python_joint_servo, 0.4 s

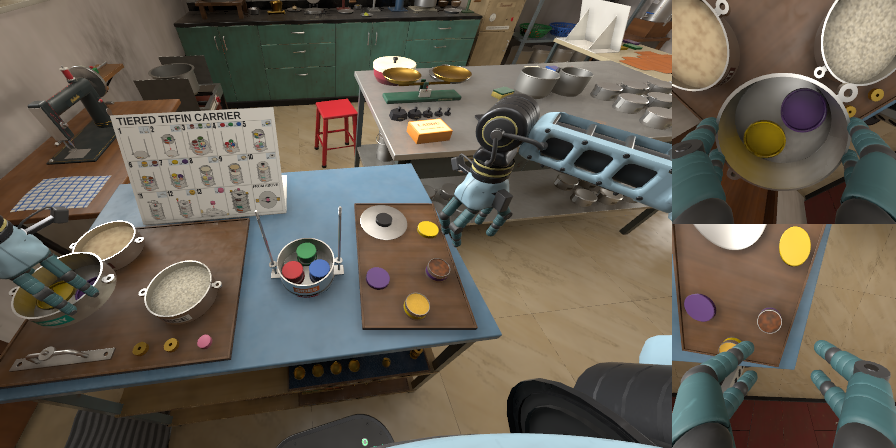R joints 107 80 -104 114 -86 98 -58, 394 -372 177, -10 -7 -99, 3 -100 7, 62, tips 18 -39 131, 19 39 131, -19 38 131, -19 -39 131. L joints 90 69 -91 88 -90 89 -117, 493 415 147, 0 0 -100, -71 -70 0, 112, tips 19 71 128, 19 -73 127, -19 -73 127, -19 72 127. Torso joints 663. Base. Head -15 48. Camera 129 -20 581, 64 -17 -75, -26 -97 0
right.servo_j([1.876, 1.388, -1.821, 1.983, -1.508, 1.719, -1.011])
right.gripper.move(0.062)
right.move_thumb(0.018, -0.039, 0.131)
right.move_index(0.019, 0.039, 0.131)
right.move_middle(-0.019, 0.038, 0.131)
right.move_ring(-0.019, -0.039, 0.131)
left.servo_j([1.574, 1.212, -1.581, 1.531, -1.572, 1.558, -2.042])
left.gripper.move(0.112)
left.move_thumb(0.019, 0.071, 0.128)
left.move_index(0.019, -0.073, 0.127)
left.move_middle(-0.019, -0.073, 0.127)
left.move_ring(-0.019, 0.072, 0.127)
torso.move(0.663)
base.move(0.000, 0.000, 0.000)
head.move(-0.258, 0.839)

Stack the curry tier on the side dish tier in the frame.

right.move_index(0.019, 0.039, 0.132)
right.move_middle(-0.019, 0.039, 0.131)
left.servo_j([1.665, 1.057, -1.500, 1.672, -1.515, 1.715, -1.766])
left.move_thumb(0.019, 0.044, 0.134)
left.move_index(0.019, -0.030, 0.135)
left.move_middle(-0.019, -0.031, 0.134)
left.move_ring(-0.019, 0.029, 0.135)
